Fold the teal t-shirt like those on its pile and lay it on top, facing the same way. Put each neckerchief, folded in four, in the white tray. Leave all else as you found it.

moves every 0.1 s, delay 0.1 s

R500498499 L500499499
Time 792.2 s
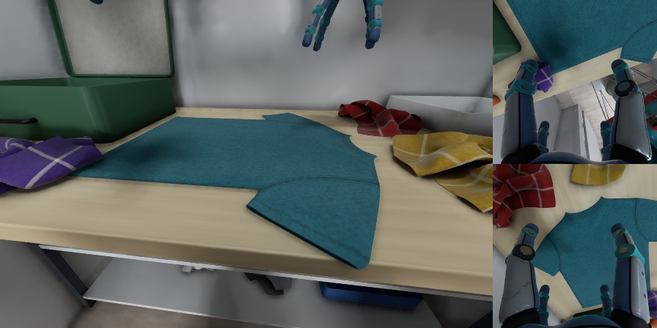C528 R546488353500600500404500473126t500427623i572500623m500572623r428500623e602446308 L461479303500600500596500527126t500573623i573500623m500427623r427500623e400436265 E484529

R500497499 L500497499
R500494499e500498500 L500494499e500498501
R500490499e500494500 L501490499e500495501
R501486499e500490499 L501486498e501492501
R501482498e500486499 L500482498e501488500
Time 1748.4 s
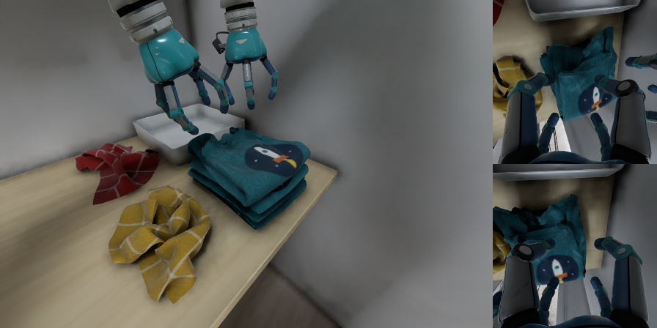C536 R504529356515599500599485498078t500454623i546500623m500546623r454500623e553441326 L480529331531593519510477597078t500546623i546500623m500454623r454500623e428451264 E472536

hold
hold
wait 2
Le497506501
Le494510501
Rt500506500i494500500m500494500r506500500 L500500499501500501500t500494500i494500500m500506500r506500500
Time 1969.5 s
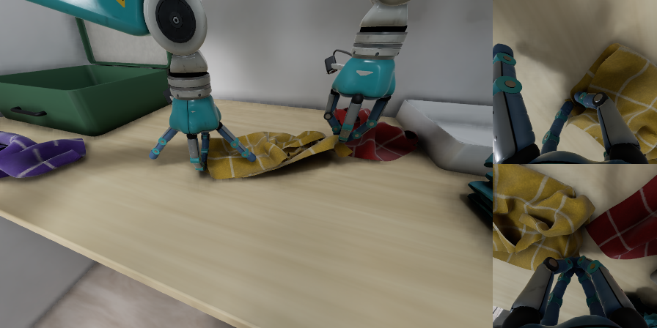C536 R546537324500600500586500449000t500494622i504500623m500505622r494500622e605460288 L481549320500600500504500600007t500508623i596500608m500487623r406500610e414473300 E502536

Lt500496500m500504500
Lt500496500m500504500
Lt500496500m500504500
Lt500495500m500505500
Lt500500499m500504500
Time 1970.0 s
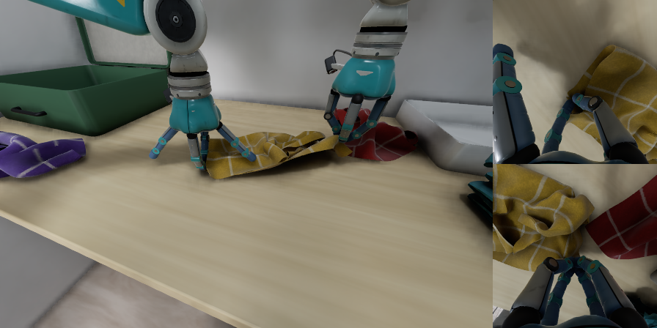C536 R546537324500600500586500449000t500494622i504500623m500505622r494500622e605460288 L481549320500600501504499600000t500504624i596500608m500491624r405500610e414472300 E502536

Lt500488492i498500502m500517490r500500499
Lt500477483i496500503m500531476r502500502
Lt500469475i495500504m500538463r504500504
Li495500504m500537465r505500504
Lt500472477i495500504r505500504
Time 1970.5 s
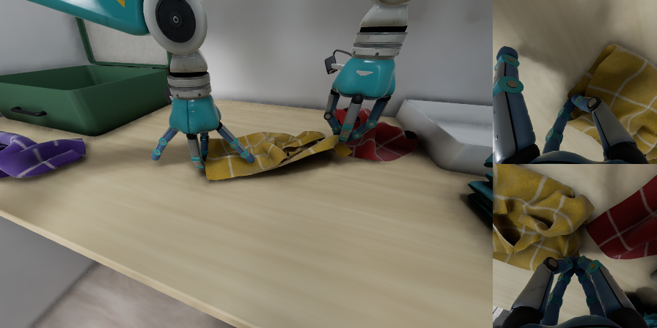C536 R546537324500600500586500449000t500494622i504500623m500505622r494500622e605460288 L481549320500600501504499600000t500502623i592500612m500494623r409500613e414473300 E502536

Li495500504r505500503
Li494500504
Li494500504r503500502
Li494500503r505500503
Li494500503r506500503
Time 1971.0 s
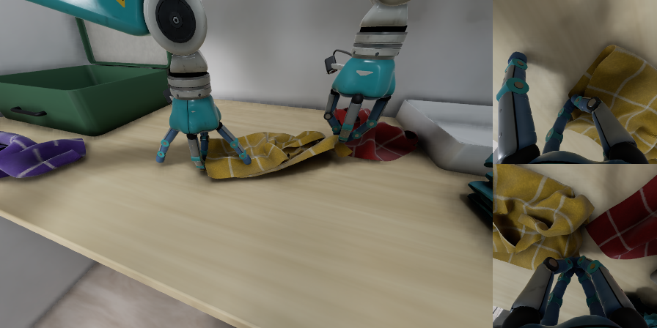C536 R546537324500600500586500449000t500494622i504500623m500505622r494500622e605460288 L481549320500600501504499600000t500502623i584500617m500493623r415500617e414473300 E502536

Li494500503r504500502
Li495500503r503500502
Li496500502r504500502
Li497500502r503500501
Lr501500500
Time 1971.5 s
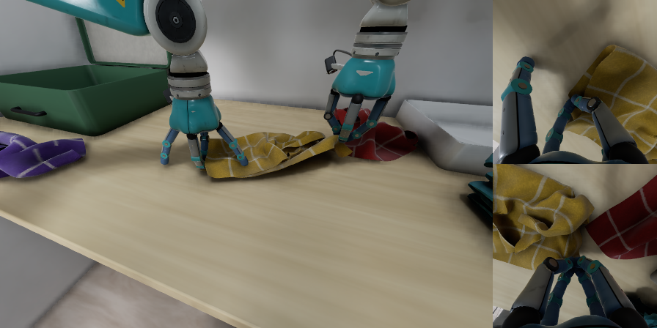C536 R546537324500600500586500449000t500494622i504500623m500505622r494500622e605460288 L481549320500600501504499600000t500502623i577500621m500493623r423500621e414473300 E502536

Lr502500500
Lr502500501
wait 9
L500498499
L500494499
L500490500
L500486500
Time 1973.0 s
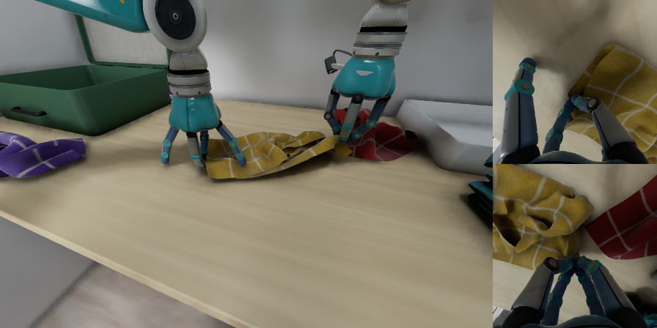C536 R546537324500600500586500449000t500494622i504500623m500505622r494500622e605460287 L481548320500600500504500600000t500502623i576500622m500493623r425500622e414472300 E502536

L501484500
Rt500523480r532500469 L501483500
L500484500
Rt500523481i464500463 L500485500
Rt500524481 L501488499
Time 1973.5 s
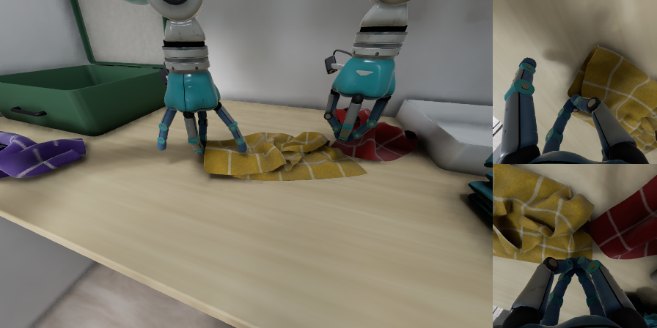C536 R546537324500600500586500449000t500495622i504500623m500505622r495500621e605460287 L481540321500600500504500600000t500501623i576500622m500493623r425500622e414468300 E502536

L501492499
Rt500522483i467500468m500468471r530500473 L500495500
Rt500516488i474500477m500475480r523500481
Rt500510493i482500486m500484488r515500489
Rt500503497i492500494m500493495r506500496
